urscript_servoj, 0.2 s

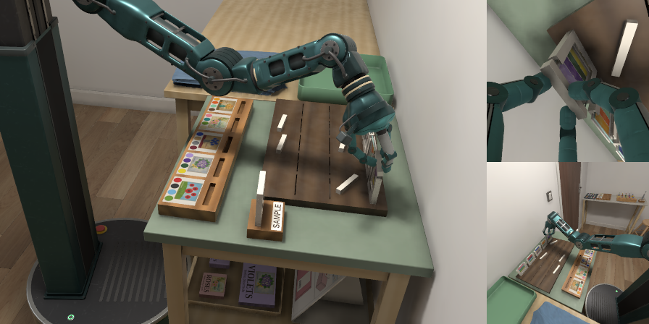R joints 25 59 59 -22 -73 -129, 690 -302 106, 36 -1 -93, -31 94 -12, 25, tips 0 -27 153, 8 5 150, -23 13 153. Torso joints 530. Base. Camera 376 -1119 649, 4 83 -56, 100 -2 3
servoj([0.4328, 1.0322, 1.0324, -0.3846, -1.2664, -2.2497])
rq_move(211)
set_thumb([0.000, -0.027, 0.153])
set_index([0.008, 0.005, 0.150])
set_middle([-0.023, 0.013, 0.153])
set_torso([0.530])
set_base([0.000, 0.000, 0.0000])

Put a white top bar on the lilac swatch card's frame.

servoj([0.4090, 1.1491, 0.7934, -0.4442, -1.2479, -2.2567])
rq_move(215)
set_thumb([0.000, -0.024, 0.153])
set_index([-0.009, -0.005, 0.139])
set_middle([-0.022, 0.012, 0.153])
set_base([0.000, 0.000, 0.0005])
